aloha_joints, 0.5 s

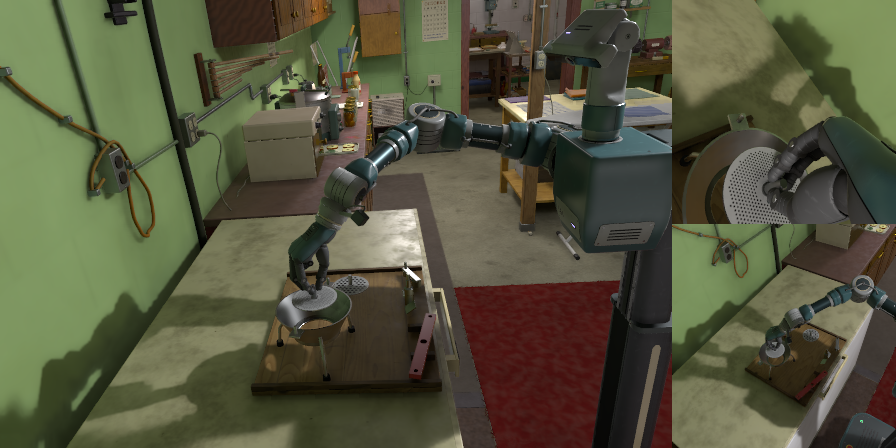R joints 104 9 -109 70 -94 49 -140, 665 118 184, -1 0 -100, 89 46 0, 3, tips 15 38 124, 24 56 125, 6 56 125, -10 42 56, -22 42 51. Torso joints 775. Base. Camera 506 1035 739, 10 -91 -41, -99 -6 -10
[1.811, 0.155, -1.900, 1.225, -1.646, 0.849, -2.436, 0.03, 0.015, 0.038, 0.124, 0.024, 0.056, 0.125, 0.006, 0.056, 0.125, -0.010, 0.042, 0.056, -0.022, 0.042, 0.051, 0.775, 0.000, 0.000, 0.000]

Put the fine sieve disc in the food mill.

[1.752, 0.142, -1.941, 1.217, -1.724, 0.787, -2.388, 0.00, 0.015, 0.046, 0.121, 0.023, 0.054, 0.124, 0.006, 0.051, 0.123, -0.010, 0.043, 0.055, -0.022, 0.042, 0.051, 0.775, 0.000, 0.000, 0.000]
